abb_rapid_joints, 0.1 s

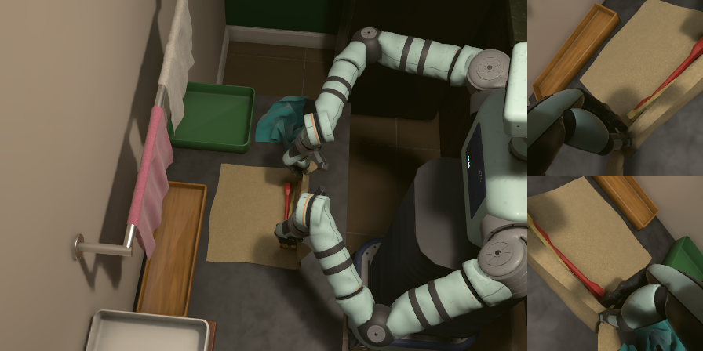R joints 77 40 -66 99 99 -105 106, 477 -63 105, -37 0 -93, 93 0 -37, 0, tips 13 31 105, 20 43 106, 3 43 105. L joints 52 31 -32 102 98 -140 104, 479 127 104, -37 1 -93, -93 1 37, 0, tips 13 -31 105, 18 -45 105, 3 -43 104. Torso joints 282. Base. Camera 530 671 1471, 3 -46 -89, -100 -9 2
T_ROB_R: MoveAbsJ [76.6,40.0,-66.4,98.7,99.2,-105.5,106.2], vmax, fine, tool0;
T_ROB_R: g_MoveTo 0.0;
T_ROB_R: Set_thumb [13.0,31.4,105.0];
T_ROB_R: Set_index [19.7,42.6,105.5];
T_ROB_R: Set_middle [3.0,42.7,104.6];
T_ROB_L: MoveAbsJ [51.9,31.2,-31.8,102.3,97.8,-139.8,104.1], vmax, fine, tool0;
T_ROB_L: g_MoveTo 0.3;
T_ROB_L: Set_thumb [13.3,-31.3,105.1];
T_ROB_L: Set_index [17.7,-45.4,104.7];
T_ROB_L: Set_middle [3.4,-43.1,104.4];
Set_torso [281.7];
Set_base [0.0,0.0,0.0];

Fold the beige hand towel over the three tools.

T_ROB_R: MoveAbsJ [77.0,38.0,-65.9,92.3,101.7,-105.4,101.6], vmax, fine, tool0;
T_ROB_R: Set_thumb [14.6,50.1,98.1];
T_ROB_R: Set_index [16.8,30.2,99.8];
T_ROB_R: Set_middle [3.5,38.7,102.7];
T_ROB_L: MoveAbsJ [53.6,29.8,-31.4,96.4,98.4,-139.1,101.0], vmax, fine, tool0;
T_ROB_L: g_MoveTo 0.0;
T_ROB_L: Set_thumb [14.4,-50.9,97.0];
T_ROB_L: Set_index [17.0,-36.9,101.4];
T_ROB_L: Set_middle [3.7,-38.4,102.4];
